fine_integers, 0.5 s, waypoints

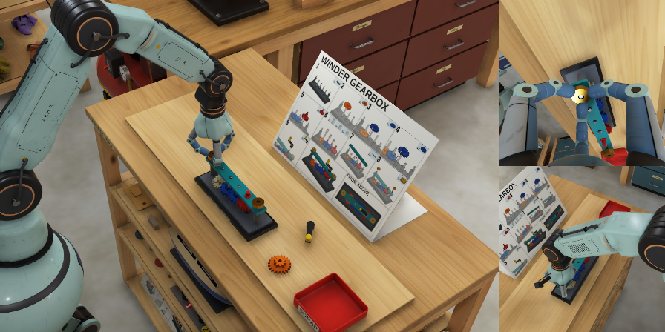R 463 -73 94, 0 0 -100, 53 -85 0, 22, tips 0 -20 131, 16 9 131, -16 10 131. Base. Camera -289 -1022 1222, 49 53 -69, 75 -66 2
46325,-7324,9392,-30157,-8663,11,2199,0,-1975,13129,1610,902,13101,-1618,954,13127,0,0,0

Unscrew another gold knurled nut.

46128,-7312,9506,-20018,-24106,-26,727,0,-1578,12870,933,475,12654,-911,574,12684,-24,16,0
